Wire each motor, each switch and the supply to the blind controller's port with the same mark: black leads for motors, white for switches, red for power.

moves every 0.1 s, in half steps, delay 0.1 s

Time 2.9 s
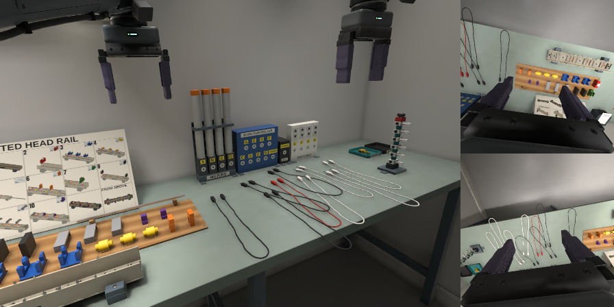C518 R567506384500600500409500458094e612405335 L450510371500600500409500458094e440486286

hold
L498502499
L492510494
L484522486
L473536476
L461550463498502501500
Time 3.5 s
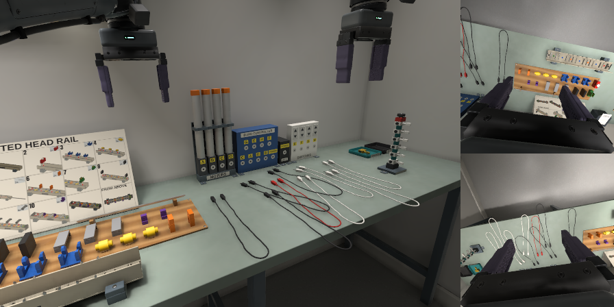C518 R567506384500600500409500458094e612405335 L447513369500600500409500458094e438489283

L454562450499502502500
L446570438499504504500
L441576425499504504500
L437578411497506505500
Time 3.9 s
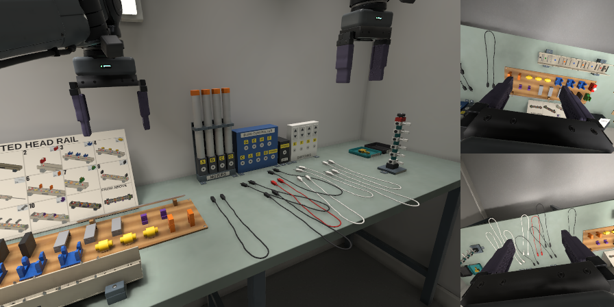C518 R567506384500600500409500458094e612405335 L436527357498600499408498460094e433499267

L436578397498508507500
L436570391498510509500
L440558390502510508500
L455536406508508498500
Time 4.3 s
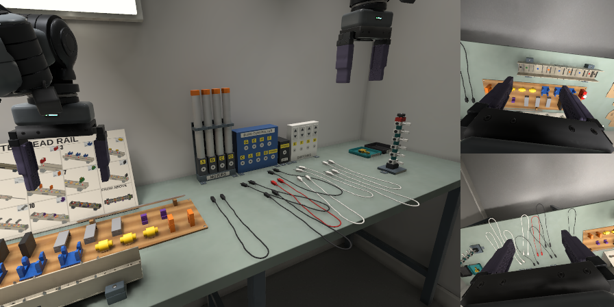C518 R567506384500600500409500458094e612405335 L422543334493600499406493466094e428507242

L471512423515502488500e532510403
L474498430519496487500e543504410
L464492427519492493500e546498414
L456490420516492500500e545492420
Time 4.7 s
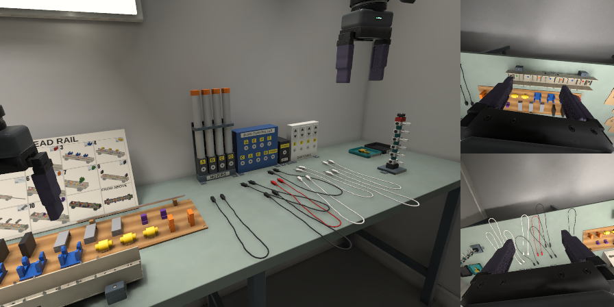C518 R567506384500600500409500458094e612405335 L414546316500599511406503466094e438508222

L452488420514492505500e538488426
L453486421510492508500e532486434
L456484427506492509500e527484443
L462486435504494509500e519484454
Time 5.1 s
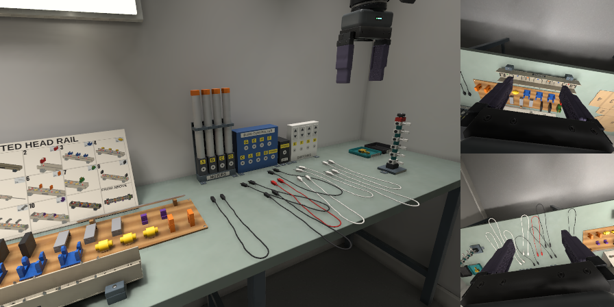C518 R567506384500600500409500458094e612405335 L404543298496598521408504461094e446505207

L470488448502496508500e513488463
L480492462502496506500e507492473
L489496480e500494485
Le496498493
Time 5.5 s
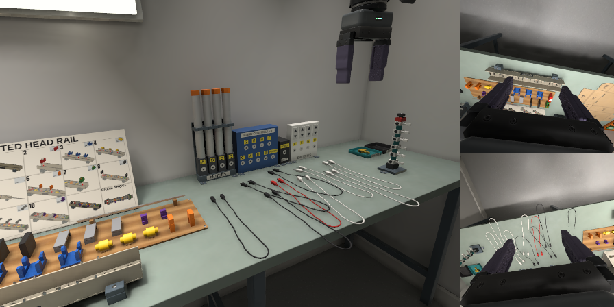C518 R567506384500600500409500458094e612405335 L398540288490597523409501458094e449502201

L500500500
hold
hold
hold
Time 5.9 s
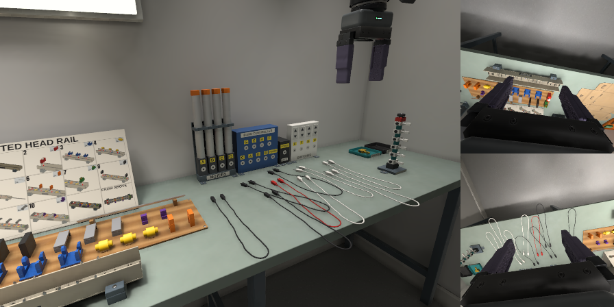C518 R567506384500600500409500458094e612405335 L398540287490597523409500458094e449502201

R504502499
R509506496502504499500
R519514493503506497500e513510488
R528522489505508495500e515512486
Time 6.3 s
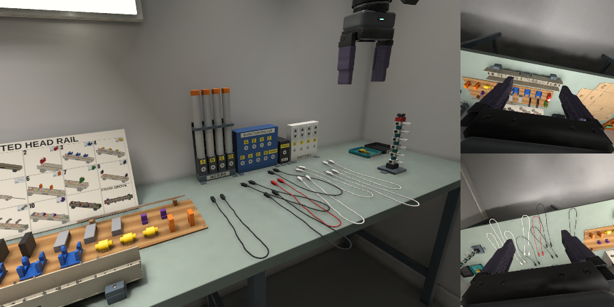C518 R569508383501600501408501460094e613406334 L398540287490597523409500458094e449502201

R530528482505510497500e520522480
R531536475505512497500e524530475
R529544470507514496500e527538470
R521550463507514496500
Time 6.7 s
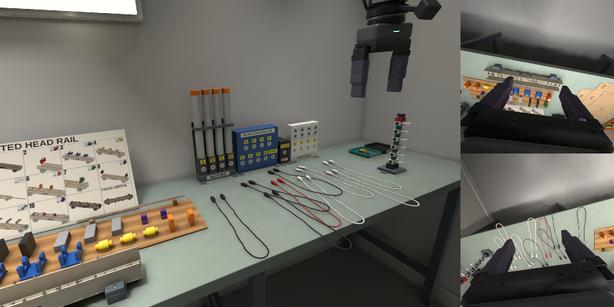C518 R576516378504600505405506469094e619413328 L398540287490597523409500458094e449503201

R508556459507512496500
R494562454508510498500e515560479
R477564450506508500500e513574478
R456564450507506502500e506580482
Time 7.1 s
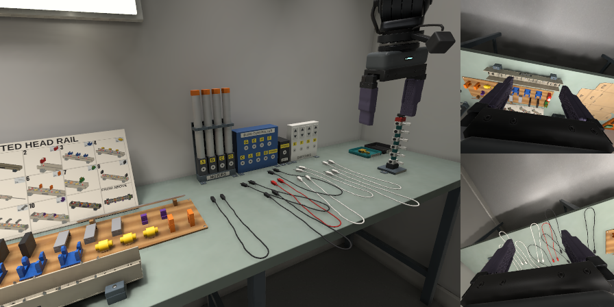C518 R574529368506599510403508477094e623426323 L398540287490597523409500458094e450502201

R437560448509504502500e497582490
R417548453512500505500e485576500
R405542454510496506500e477578508
R398530457510492508500e470576512
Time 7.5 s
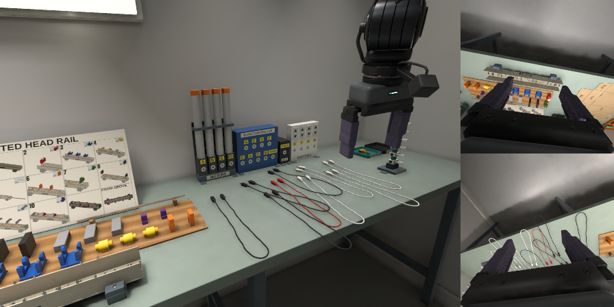C518 R557541357503598517403507478094e620444322 L398540287490597523409500458094e449502201

R390518459513490509500e463568518
R392508460513488509500e458560521
R394498466515486511500e455552524
R403492468515486511500e455544526
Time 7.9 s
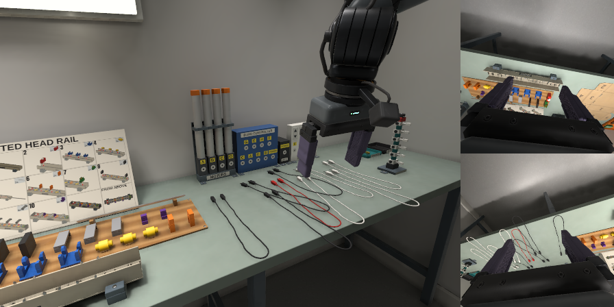C518 R533543349494596528405503470094e611458327 L398540287490597523409500458094e449502201

R414486471513488509500e456536528
R426482476513488509500e457526524
R439482479512490507500e462520522
R452484482510490506500e468514521
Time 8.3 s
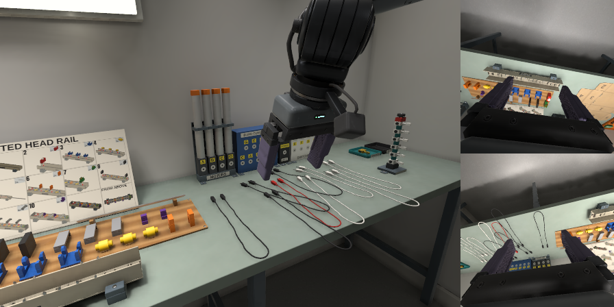C518 R516539343486592536408501462094e601465333 L398540287490597523409500458094e449502201

R464488489507492504500e477510514
R477492492505496503500e486508510
R490496494
hold
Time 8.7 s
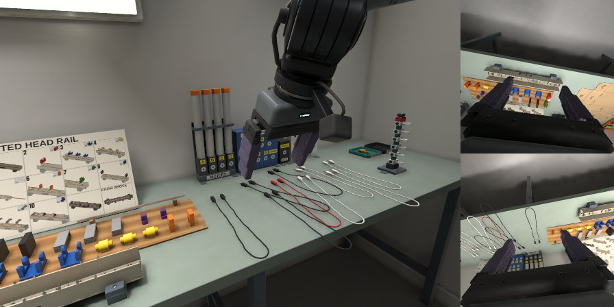C518 R511537341482590540409500458094e597467335 L398540287490597523409500458094e449502201

hold
hold
B501499500
B506496500
B512491500
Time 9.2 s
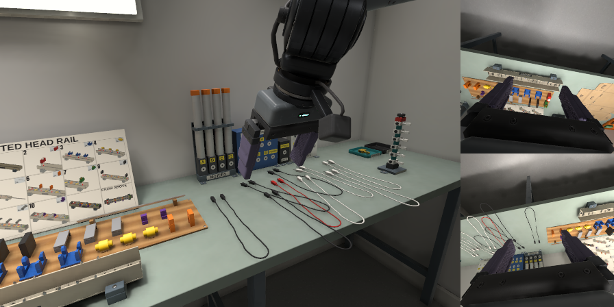C518 R511538342482590539409500458094e598467336 L398540288490597523409500458094e449502202

B519485500
B525481500
B530477500
B535473500
